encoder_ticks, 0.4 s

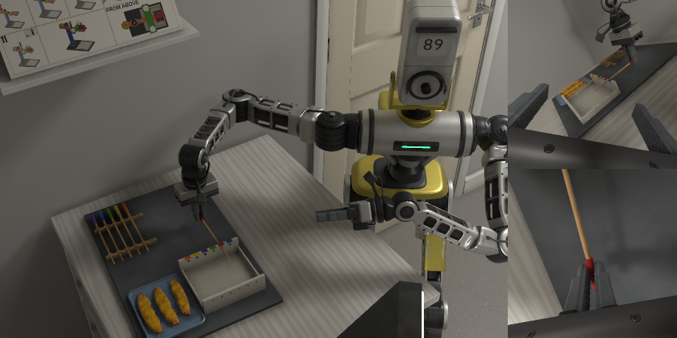R joints 89 116 -85 103 -89 94 -46, 214 -582 56, 0 -1 -100, 55 -83 0, 8. L joints 54 4 -69 112 -138 35 -25, 316 -245 166, 10 -99 -12, -77 -1 -64, 110. Torso joints 307. Base. Camera 1476 -255 1258, -77 -10 -63, -10 99 -4
3061,3366,1082,3221,1036,3118,1522,8,2659,2089,1260,3320,478,2444,1769,110,307,0,0,2048

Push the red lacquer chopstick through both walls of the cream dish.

3041,3262,1099,3237,1041,3113,1642,0,2659,2089,1260,3320,478,2444,1769,110,307,0,0,2048
